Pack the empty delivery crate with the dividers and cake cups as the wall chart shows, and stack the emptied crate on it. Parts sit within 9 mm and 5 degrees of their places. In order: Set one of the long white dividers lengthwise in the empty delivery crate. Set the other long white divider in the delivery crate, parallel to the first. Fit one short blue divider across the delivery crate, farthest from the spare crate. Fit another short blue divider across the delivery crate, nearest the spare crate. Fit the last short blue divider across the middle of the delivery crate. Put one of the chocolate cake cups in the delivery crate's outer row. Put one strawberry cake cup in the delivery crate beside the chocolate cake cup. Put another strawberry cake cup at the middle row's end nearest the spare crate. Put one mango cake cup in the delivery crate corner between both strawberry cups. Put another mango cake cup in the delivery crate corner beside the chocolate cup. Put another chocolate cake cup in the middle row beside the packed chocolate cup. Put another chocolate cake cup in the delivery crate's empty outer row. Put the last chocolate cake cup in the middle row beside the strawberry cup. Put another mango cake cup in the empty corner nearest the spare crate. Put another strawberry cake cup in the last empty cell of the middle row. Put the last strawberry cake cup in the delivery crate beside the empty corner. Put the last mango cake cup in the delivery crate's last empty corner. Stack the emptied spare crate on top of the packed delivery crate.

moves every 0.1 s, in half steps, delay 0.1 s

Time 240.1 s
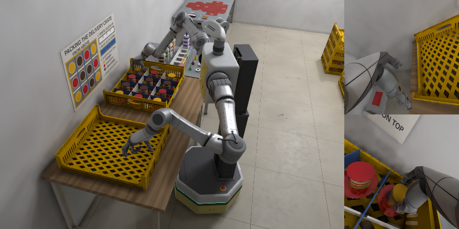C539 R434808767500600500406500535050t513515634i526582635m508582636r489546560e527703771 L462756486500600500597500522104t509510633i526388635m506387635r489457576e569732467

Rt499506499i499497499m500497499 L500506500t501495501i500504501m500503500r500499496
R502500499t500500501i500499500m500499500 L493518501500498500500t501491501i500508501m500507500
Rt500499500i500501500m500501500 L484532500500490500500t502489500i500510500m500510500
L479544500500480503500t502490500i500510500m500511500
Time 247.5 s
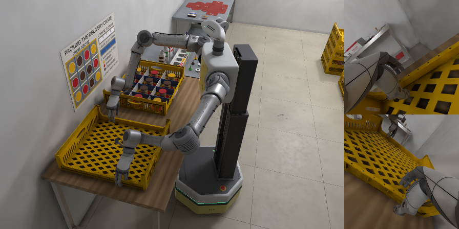C539 R409812615498599490473490404064t512511634i526591635m507591635r489544571e461703689 L438812487498599490527511596056t513486634i526412636m507414635r489457572e520729478

R504510502t501504500i500495500m500495500 L501510502t501496500i500505500m500505500
Rt501504500i500495500m500495500 Lt501496500i500505500m500505500
R503498503t501504500i500495500m500495500 L501496502t501496500i500506500m500505500
Rt501504500i500495500m500495500 Lt501496500i500506500m500505500
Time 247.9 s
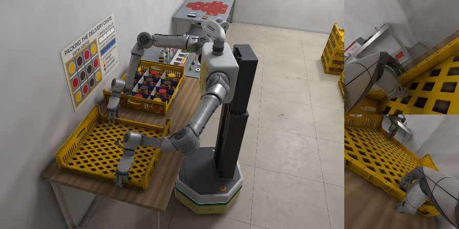C539 R409815614498599490473490404050t513517634i525584635m506584635r489544571e460707690 L438814487497599490527511596044t514480634i526419636m507421635r489457572e519731479

Rt501504500i500495500m500495500 Lt501496500i500506500m500505500
Rt501504500i500495500m500495500 Lt501496500i500506500m500505500
Ri500495500m500495500 Lt501496500i500507500m500505500
Rt500503500i500495500m500496500 Lt501496500i500507499m500505500
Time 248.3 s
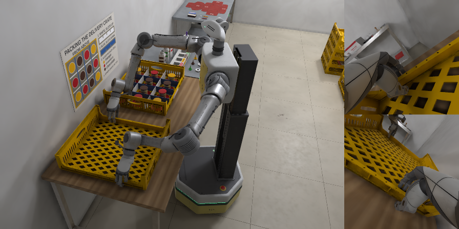C539 R409815614498599490473490404040t514522634i526577635m506578635r489544571e460707690 L438814487497599490527511596032t514475634i526427636m507427635r489457572e519731479

Rt500503500i500495500m500495500 Lt501496500i500507499m500505500
Rt501503500i500495500m500496500 Lt501496500i500506500m500505500
Rt501503500i500495500m500496500 Lt501496500m500505500
Rt501504500i500495500m500496500 Lt501496500i500504500m500505500
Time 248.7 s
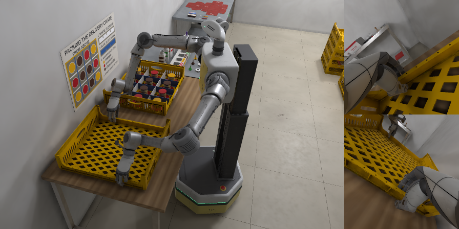C539 R409815614498599490473490404032t514524634i526572635m506573635r489544571e460707690 L438814487497599490527511596022t515471634i526434635m507433635r489457572e519731479

Ri500495500m500496500 Lt501496500i500506500m500505500
Rt501503500i500495500m500496500 Lt501496500m500505500
Rt501503500i500495500m500495500 Lt501496501i500500499m500501500
Rt501504500i500495500m500495500 Lt501496500i500499499
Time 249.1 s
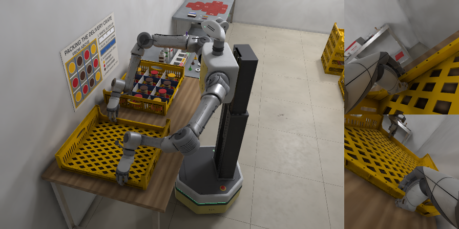C539 R409815614498599490473490404021t515529634i526565636m506567635r489544571e460707690 L438814487497599490527511596012t516466634i526438636m507438636r489457572e519731479

Ri500495500m500495500 Lt501495500
Rt501504501i500494500m500495500 Lt501494500
Rt501504501i500494500m500495500 Lt500497500
Rt501504500i500499499m500495500 Lt501491497i499504499m500506497r500500498
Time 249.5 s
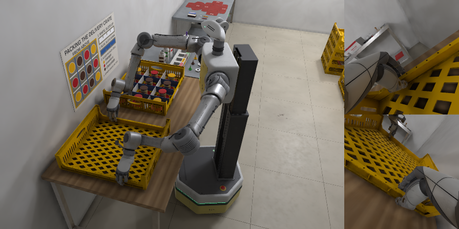C539 R409814614498599490473490404011t516533635i526560636m506561635r489544571e460707689 L438814487497599490527511596009t516462635i526437635m507437636r489457572e519731479

Rt501506500m500498500 Lt502481493i498509497m499511495r500500497
Rt500502500i499499499 Lt503473488i497513495m499515493r500500497
R503496503t501511497i498491498m500495497r500500499 L501494502t503474488r500500497
R503484503t502521492i497485495m499489494r500500497 L503482503t503473488i498513495r500500497
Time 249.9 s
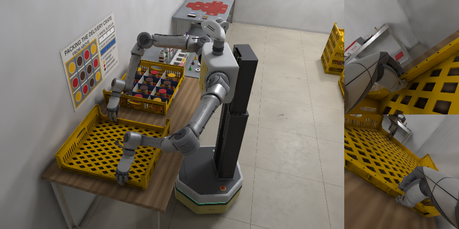C539 R409815614498599490473490404009t516535635i526561636m507561636r489544571e460707690 L438815487497599490527511596006t517461634i525438635m506439635r489457569e519731479

R504466502t503528488i496482493m499485492 L504464502500500500500t502474489m499514493r500500497
R508436503t503527489r500500497 L507434502t502473489r500500497
R514414504t503528489r500500497 L513408502t502473488i497512495r500499497e506450489
R524396506t503527489r500500497 L520394504t502473488r500499497e511444488
